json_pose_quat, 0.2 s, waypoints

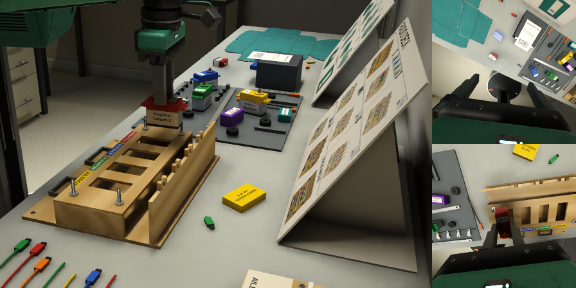R 444 -481 136, 1 1 -100, -24 -97 -1, 28. L 562 110 319, 0 0 -100, 0 -100 0, 110. Base. Camera 525 -1298 431, 2 90 -43, 100 0 3
{"right": {"position": [0.444, -0.481, 0.136], "rotation": [0.005, -0.993, 0.120, -0.004], "gripper": 0.028}, "left": {"position": [0.562, 0.110, 0.319], "rotation": [0.001, -1.000, 0.000, 0.001], "gripper": 0.110}, "base": [0.000, 0.000, 0.000]}

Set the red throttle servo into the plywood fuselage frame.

{"right": {"position": [0.427, -0.491, 0.106], "rotation": [0.002, -0.989, 0.145, -0.001], "gripper": 0.000}, "left": {"position": [0.563, 0.110, 0.319], "rotation": [0.000, -1.000, 0.000, 0.000]}}
